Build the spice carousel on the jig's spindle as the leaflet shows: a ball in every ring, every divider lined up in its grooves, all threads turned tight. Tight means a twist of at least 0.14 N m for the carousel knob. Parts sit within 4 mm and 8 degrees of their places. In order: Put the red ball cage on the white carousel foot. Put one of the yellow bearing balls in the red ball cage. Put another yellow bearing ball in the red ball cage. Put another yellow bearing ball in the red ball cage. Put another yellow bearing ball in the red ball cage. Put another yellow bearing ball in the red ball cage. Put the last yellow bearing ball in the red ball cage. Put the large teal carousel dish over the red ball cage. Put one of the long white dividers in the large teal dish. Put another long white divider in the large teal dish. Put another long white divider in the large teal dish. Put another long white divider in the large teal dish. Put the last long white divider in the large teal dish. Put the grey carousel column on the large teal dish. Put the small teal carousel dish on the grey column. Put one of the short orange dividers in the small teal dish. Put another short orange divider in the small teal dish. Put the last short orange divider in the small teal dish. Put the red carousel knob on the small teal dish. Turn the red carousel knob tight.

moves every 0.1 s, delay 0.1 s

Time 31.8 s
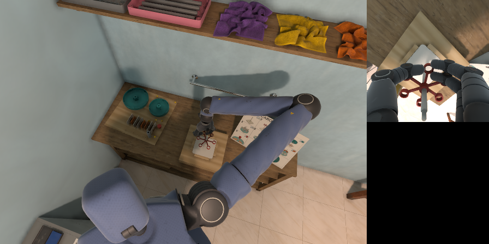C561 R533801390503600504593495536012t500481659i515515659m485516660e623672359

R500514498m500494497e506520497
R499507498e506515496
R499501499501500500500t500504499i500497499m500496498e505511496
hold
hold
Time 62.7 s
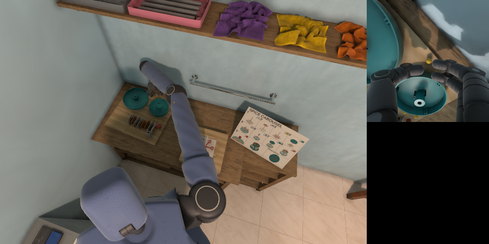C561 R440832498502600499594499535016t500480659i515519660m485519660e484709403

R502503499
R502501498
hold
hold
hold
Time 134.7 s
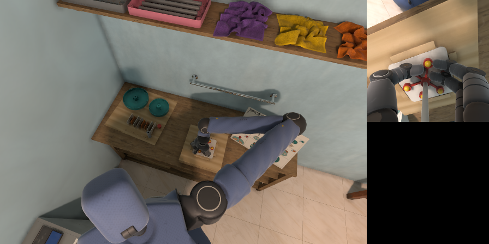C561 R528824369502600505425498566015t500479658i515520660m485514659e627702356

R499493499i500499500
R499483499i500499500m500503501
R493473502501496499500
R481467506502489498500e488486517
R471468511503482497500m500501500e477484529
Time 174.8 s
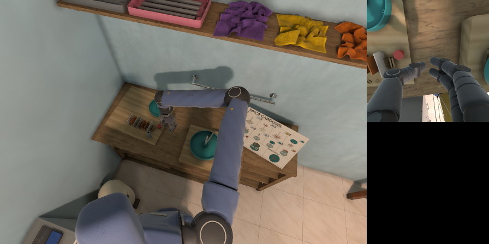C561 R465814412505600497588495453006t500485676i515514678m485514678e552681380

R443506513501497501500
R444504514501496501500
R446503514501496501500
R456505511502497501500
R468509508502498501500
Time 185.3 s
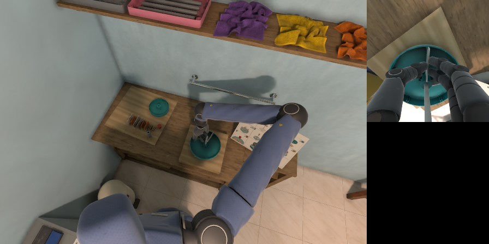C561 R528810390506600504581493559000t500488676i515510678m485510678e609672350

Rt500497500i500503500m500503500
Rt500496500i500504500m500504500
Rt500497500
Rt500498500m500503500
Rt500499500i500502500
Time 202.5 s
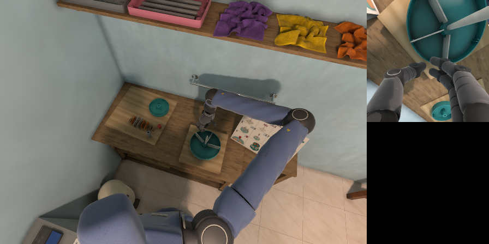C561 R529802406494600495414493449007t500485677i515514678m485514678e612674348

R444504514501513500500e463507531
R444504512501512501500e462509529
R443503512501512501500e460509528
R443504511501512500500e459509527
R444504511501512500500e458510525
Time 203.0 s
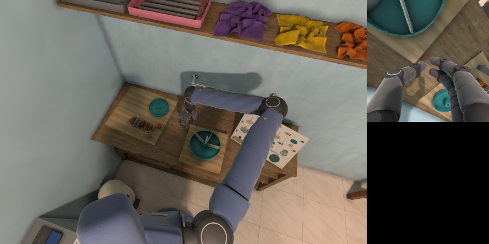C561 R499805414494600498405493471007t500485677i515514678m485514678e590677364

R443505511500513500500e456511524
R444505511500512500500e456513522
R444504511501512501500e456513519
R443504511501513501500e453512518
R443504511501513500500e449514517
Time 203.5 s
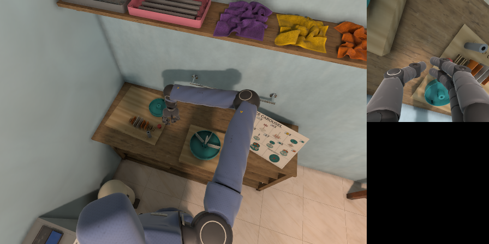C561 R468809421493600499400493495007t500485677i515514678m485514678e564683377

R443504510501512500500e449512515
R443507508501512500500
R444506509501513500500
R446507508501513500500
R444506507501513500500e446516506
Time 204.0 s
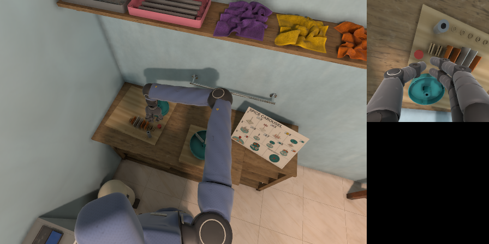C561 R438813427494600501402494518007t500485677i515514678m485514678e535690383

R445507506501513500500e445514503
R448508505501512500500e447515501
R457508505501510500500e454514499
R468513502501507500500e466515497
R481511502501504501500
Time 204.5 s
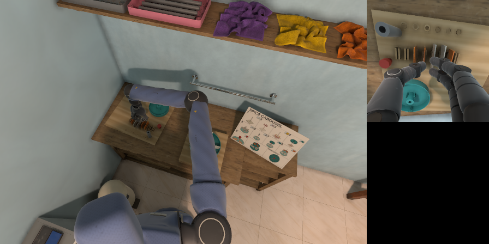C561 R413818430495600502408495538007t500485677i515514678m485514678e510696384

R493511500501502501500
R499506500
hold
hold
hold
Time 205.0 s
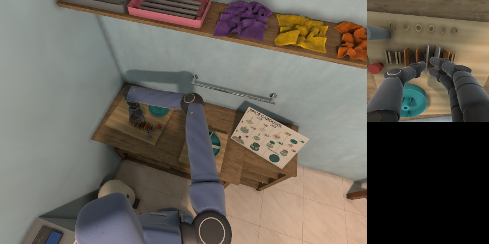C561 R411822431494600502408494539007t500485677i515514678m485514678e508699383

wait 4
R500499499
hold
hold
hold
R499506498
R499512498500500499500
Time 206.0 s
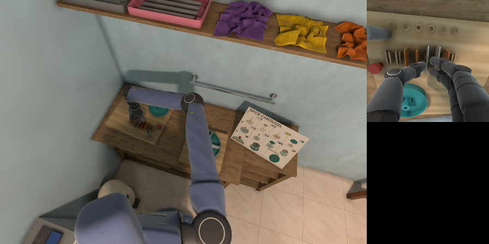C561 R411822431494600503408494539007t500485677i515514678m485514678e508700383

R499513498
R499510499
R500505499
R500501499
hold
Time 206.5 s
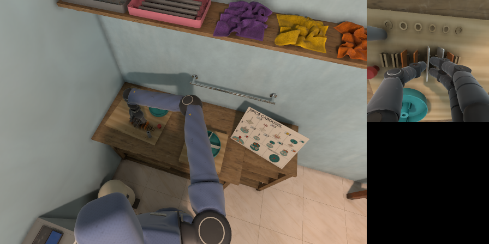C561 R411827430495600502408495539006t500485677i515514678m485514678e506703383

hold
Rt500506500i500495500m500495500
hold
Rt500506500i500495500m500494500
Rt500503499i500498499m500498499
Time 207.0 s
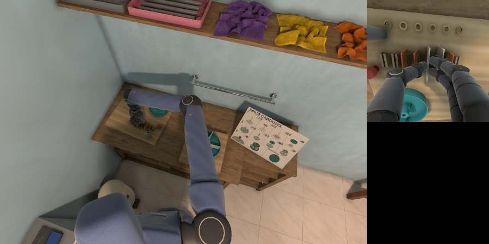C561 R411828430495600502408494539000t500489678i515511679m485511679e506703383

Rt500507496i500495497m500495497
Rt500511494i500492496m500492496
Rt500512494i500491496m500490496
hold
hold
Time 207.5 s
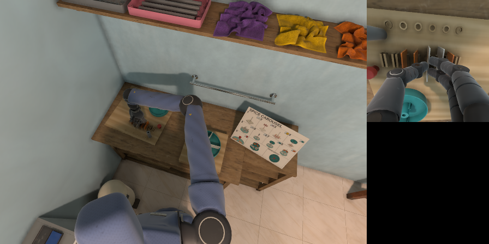C561 R411828430495600502408495539000t500490677i515511678m485510678e506703383

R500488499i500491496
R502477498
R512468493501499502500
R523463487501497504500e544479503
R535463482502495505500e559479501
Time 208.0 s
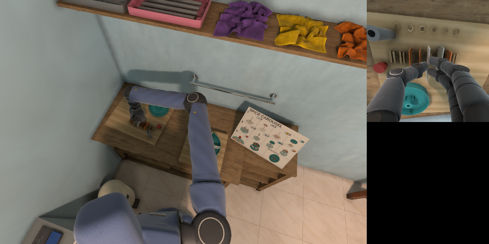C561 R417816428492600504408491537000t500490677i515511678m485510678e518696384

R542467477502494506500
R546474473501494506500
R546478471501494506500
R547483469501494505500e568492485
R548485467500494505500e568494481
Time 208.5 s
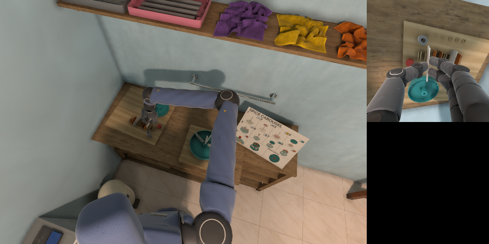C561 R441802414481598507406480526000t500490677i515511678m485510678e557689379

R547487466500494505500e566498478
R548490466500495505500e565501473
R548490466500495505500e565500470
R548493465499494504500
R547489467500494504500
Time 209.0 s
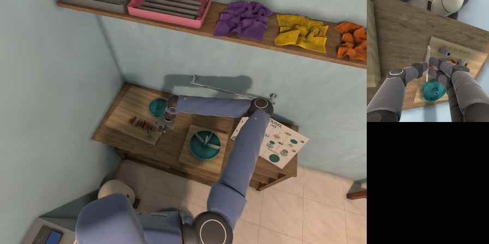C561 R466796396471596507406471517000t500490677i515511678m485510678e592687364

R549495465500495505500
R550493466500495505500
R550494467500495505500
R549495470500495504500e555501446
R551497471499495504500e551501442
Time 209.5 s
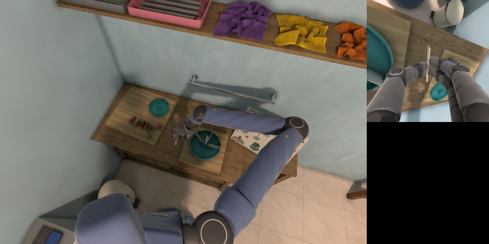C561 R493794378463593505408462507000t500490677i515511678m485510678e624689338

R552498473499495505500e552505436
R553499475499495505500
R556503478500496505500
R556505482500496505500
R554507486499496504500
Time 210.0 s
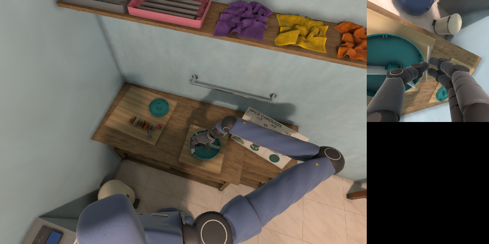C561 R523794365453588502412453500000t500490677i515511678m485510678e648692301

R551509490499497504500
R543512492500498503500
R532513493500499502500
R517513496500499501500
R506512498
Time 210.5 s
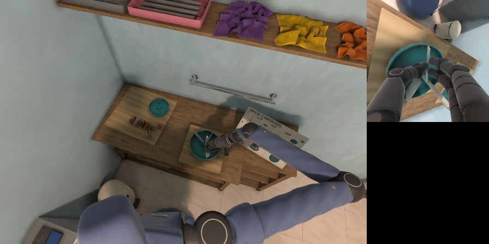C561 R543801361448585500415448497000t500490677i515511678m485510678e655694282

R500507499
hold
hold
hold
hold
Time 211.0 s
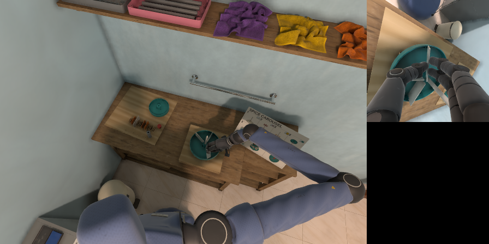C561 R543803361448586500414448497000t500490677i515511678m485510678e655695282

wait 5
R498499499
hold
hold
hold
R499499499500500501500
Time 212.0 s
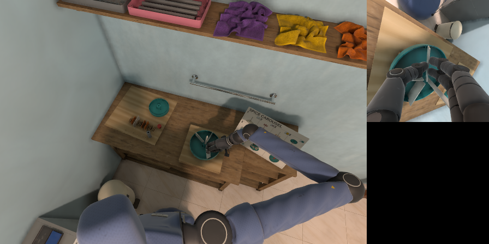C561 R543803361448586500414448497000t500490677i515511678m485510678e654695283

R498501500
R498503501501500501500
R498504501
R499503500
R499501499500500499500
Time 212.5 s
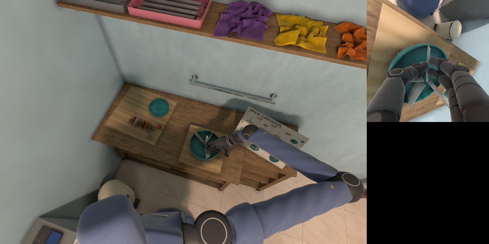C561 R542806362447585500415447496000t500490677i515511678m485510678e654695283

R499500499500500496500
R496498499500500492500
R493497499501500487500
R491497499501500485500i500492497m500490495
R491497499500500485500e487492536
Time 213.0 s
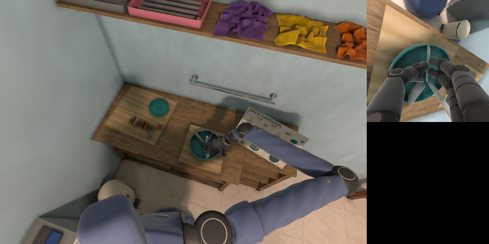C561 R541806362462592501408462496000t500490677i515511678m485510678e651695293

R491498498500500485500
R492498499501500484500
R492500499500500485500
R492501499500500486500
R493502499500500488500
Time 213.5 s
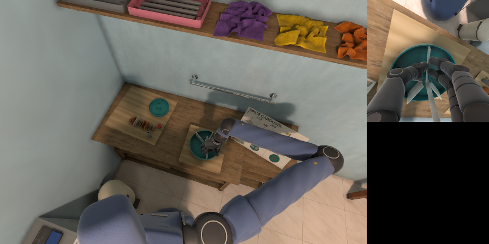C561 R538806362486599501401487496000t500490677i515511678m485510678e641691314

R495503499500501492500
R497503498
R498504498500501499500
R499504499500501500500
R499504499500501500500
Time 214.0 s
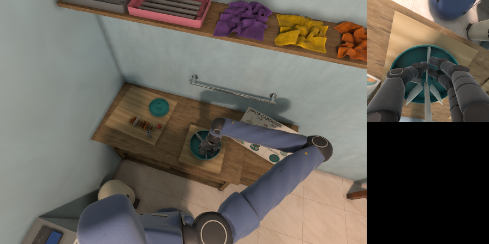C561 R537809362493600501400493498000t500490677i515511678m485510678e637692321

R498503499500501500500
hold
hold
hold
hold
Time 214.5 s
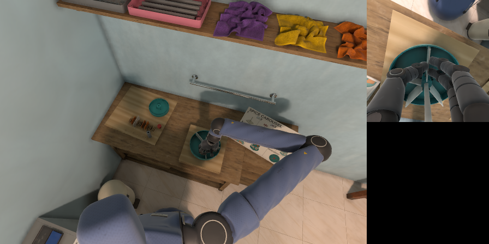C561 R537810362493600501400493499000t500490676i515511678m485510678e636692322

hold
hold
Rt500506497i500495498m500495498
Rt500501500i500499500m500499500
Rt500499500i500501500m500501500
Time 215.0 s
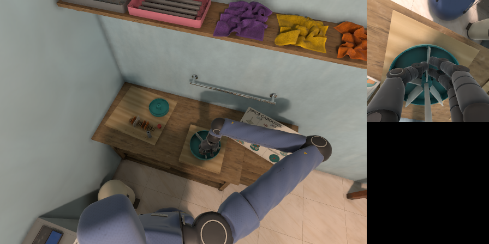C561 R537810362493600501400493499000t500489677i515511678m485511678e636692322

Rt500498500i500503500m500503500
Rt500496500i500504500m500504500
Rt500494500i500505500m500505500
Ri500503500m500503500
Ri500501500
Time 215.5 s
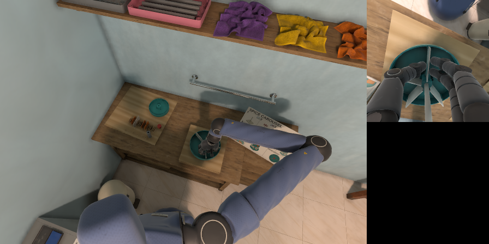C561 R537810362493600501400493499010t500483677i515516678m485516678e636692322

hold
hold
R499488499t500502500i500499500m500499500
R497478500500501500500t500506498i500496499m500496499
R483475505500504500500t500502499i500499500m500499500
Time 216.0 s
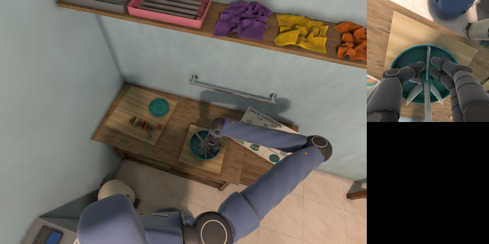C561 R536805362493600501400493499008t500484676i515515678m485515678e637691321

R466480511499506500500t500506498i500495499m500496499
R452489518499508500500t500499501i500500501m500500501e464490545
R446498522500509499500
R444502524500508500500
R444504524500507500500
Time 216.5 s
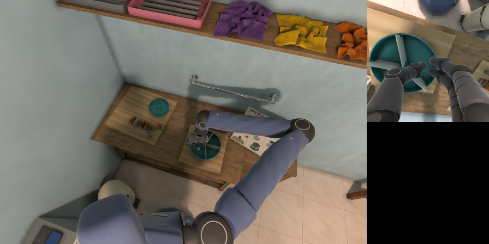C561 R512801372494600501401494514006t500486676i515513678m485514678e617688345

R445505525500506500500t500499500e453504541
R444506527501506501500
R446506527501506501500e452505533
R445506527501505500500e450505532
R445507528501505500500e449508529
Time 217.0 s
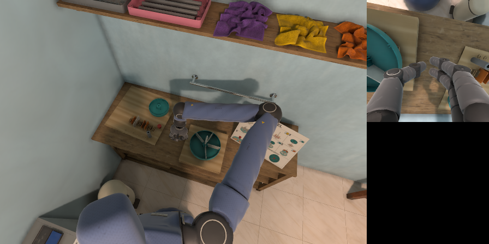C561 R483805388494600501403494524006t500485676i515514678m485514678e588689366

R446509528500505500500e449511526
R445506529501505501500e448508523
R446507528501504501500e448508520
R446507528501504501500
R446507529501504500500
